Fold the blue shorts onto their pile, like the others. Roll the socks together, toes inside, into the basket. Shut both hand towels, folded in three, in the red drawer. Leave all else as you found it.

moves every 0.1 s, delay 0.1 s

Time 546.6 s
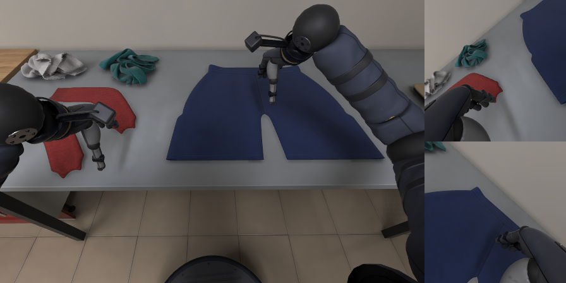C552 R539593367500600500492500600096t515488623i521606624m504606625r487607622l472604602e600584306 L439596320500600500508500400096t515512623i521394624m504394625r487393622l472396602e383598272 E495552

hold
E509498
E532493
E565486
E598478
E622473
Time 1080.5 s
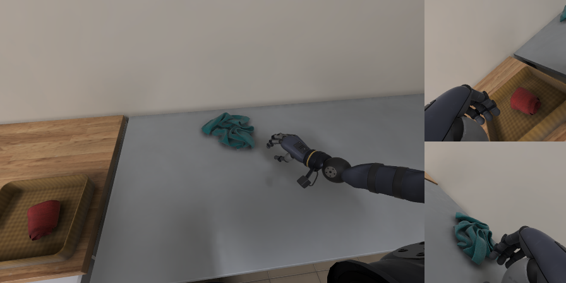C548 R558650368469583546453444568034t515523624i521571625m504572625r487572622l472574609e627579279 L360620269502595530497530405043t515482624i521424625m504424625r487423622l472422609e388568162 E485548

L530496536504506500500t500498500m500502500
L530497534504505500500t500496500l500501500
L529498532505504500500t500501500i500499500m500501500r500501500
L529500531504503500500i500501500
L529501529503502500500t500501500i500500501l500501500
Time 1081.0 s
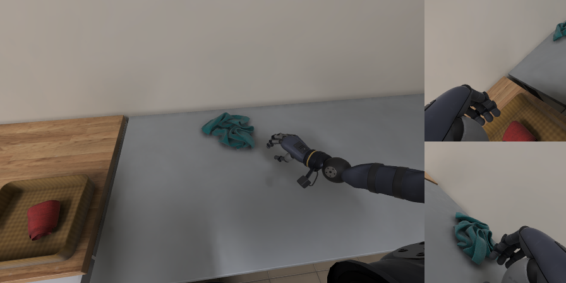C548 R558650368469583546453444568034t515523624i521571625m504572625r487572622l472574609e627579279 L376619288505592538488538408039t515479624i521425625m504426625r488425622l472423609e377563174 E485548

L527501526503501499500i500501500e482487527
L525501523e487500522
Re500501500 L524501521502501499500m500501500e490513519
L525502523503501500500e492522520
L527502525503500500500r500501500l500501500e489515526
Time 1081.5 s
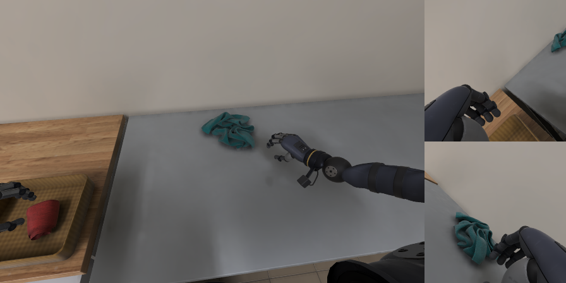C548 R558650368469583546453444568034t515523624i521571625m504572625r487572622l472574609e627579279 L391619302507591541486542410039t515480624i521426625m504426625r488426622l472424609e370565186 E485548

L525503523503500500500t500495500i500502500m500501500e488505528
L522504519t500501500i500499500e489498528
L520502517502500500500t500500501i500501500e489488532
L520503517t500501500
L523504518502501499500i500501500
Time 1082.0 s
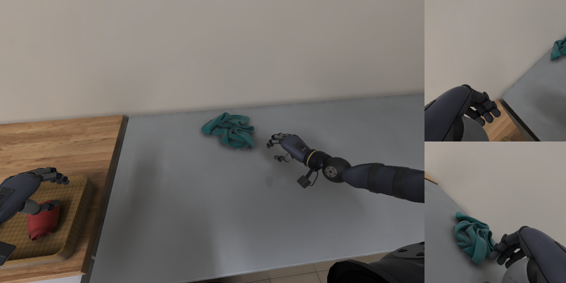C548 R558650368469583546453444568034t515523624i521571625m504572625r487572622l472574609e627579279 L404621313507589545485545412037t515479625i521427625m504428625r488426622l472424609e363561205 E485548

Re500500500 L526504521503501499500r500501500e493485548
L531506523503501499500e496498551
Re500500500 L536508525503501499500l500501500e500508552
Re500499500 L538508525503501499500e503515551
L538510524503500499500
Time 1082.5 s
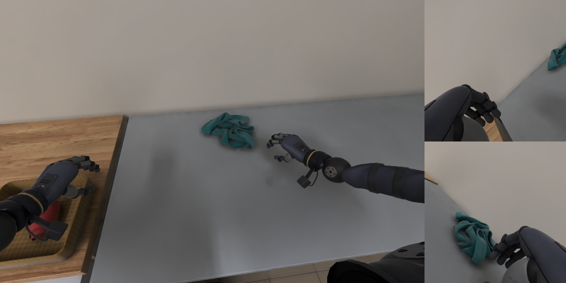C548 R558650368469583546453444568034t515523624i521571625m504572625r487572622l472574609e627579279 L421625326509587549484550415036t515479624i521427625m504428625r488427622l472425609e362560233 E485548

L538511524503500499500t500495500i500502500m500501500
L538512523503501500500t500501500i500499500m500501500
L536512520503501500500t500496500i500502500m500502500e517515544
L532511517503501499500t500501500i500501500m500501500e518513538
L526509514t500501500i500501500m500499500
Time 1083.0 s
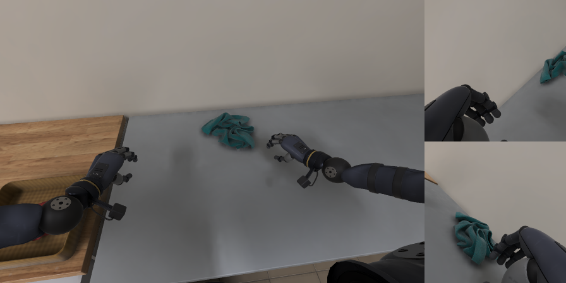C548 R558650368469583546453444568034t515523624i521571625m504572625r487572622l472574609e627580279 L442631338511584553484554418032t515476624i521429625m504429625r488427622l472425609e370569258 E485548

L519507510502501500500m500499500
L510504505
L503501501500500500500
hold
hold
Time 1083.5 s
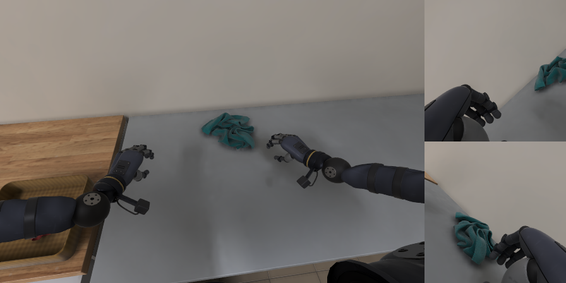C548 R558650368469583546453444568034t515523624i521571625m504572625r487572622l472574609e627580279 L449634342512583555483556419034t515478624i521429625m504428625r488427622l472425609e374572264 E485548

B500500499
B500500491
B500500475
R501500500 L501500500 B500500458
R503500499500501501500 B500500445
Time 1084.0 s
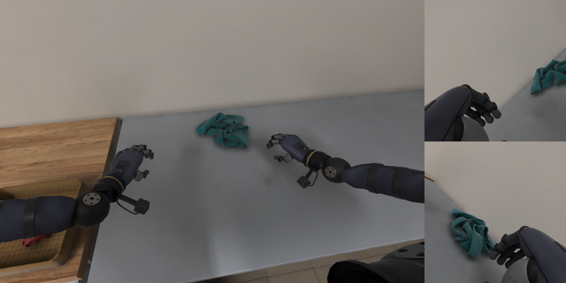C548 R558650368469583546453444568034t515523624i521571625m504572625r487572622l472574609e628580279 L449634342512583555483556419034t515478624i521429625m504428625r488427622l472425609e374572264 E485548

L503500500 B500500438
B500500435
B501500437
B501500443
B501500455
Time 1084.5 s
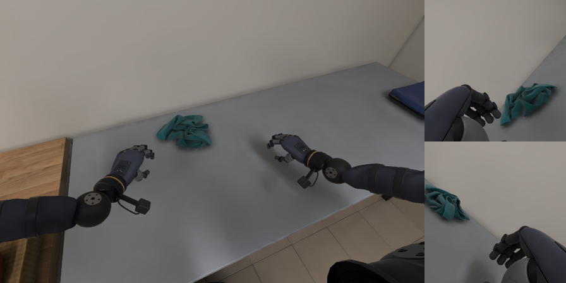C548 R558650368468583546454444569034t515523624i521571625m504572625r487572622l472574609e626579282 L449634342512583555483556419034t515478624i521429625m504428625r488427622l472425609e373572261 E485548

B501500470
R499500500 L498499499 B501500487
R497500501 L497500499
hold
hold
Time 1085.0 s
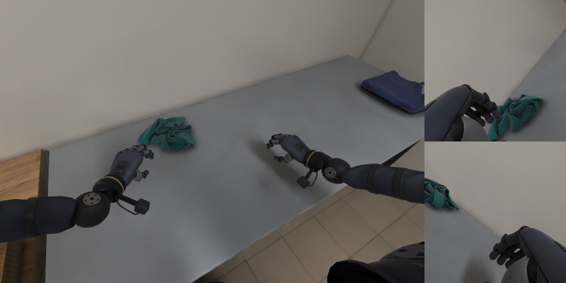C548 R558650368468583546454444569034t515523624i521571625m504572625r487572622l472574609e627580279 L449634342511583555483556419034t515478624i521429625m504428625r488427622l472425609e374572264 E485548

hold
hold
hold
hold
L503503504r500501500l501501500
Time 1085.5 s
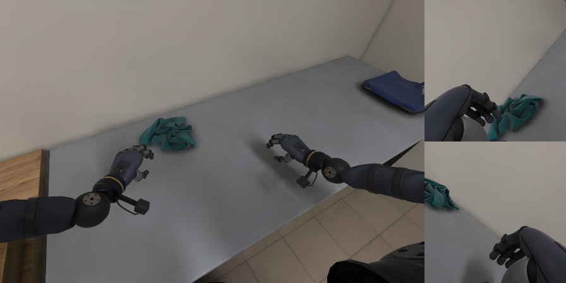C548 R558650368468583546454444569034t515523624i521571625m504572625r487572622l472574609e627580279 L449634342512583555483556419034t515478624i521429625m504428625r488427622l472425609e374572264 E485548

L508506509501499500500
L514510515
L519513519501499500500
L520514520502498500500t500495500i500502500m500501500e521514523
L519514520t500501500i500499500m500501500e523514522
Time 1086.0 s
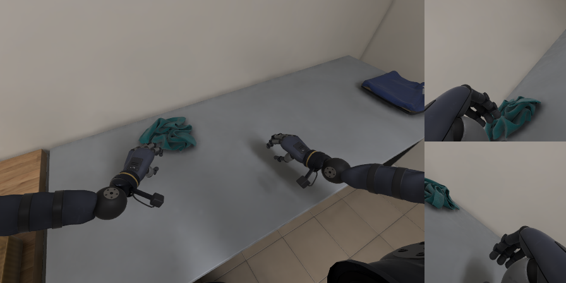C548 R558650368468583546454444569034t515523624i521571625m504572625r487572622l472574609e627580279 L456639349511582556485557419034t515478624i521429625m504428625r488428622l473426609e379577270 E485548

L519514520502499499500t500501500i500499500e523514520
L520514520502499499500t500501500i500499500r500501500l500501500
L520514521501498500500i500501500
L520514521501498500500
L519514520502498500500
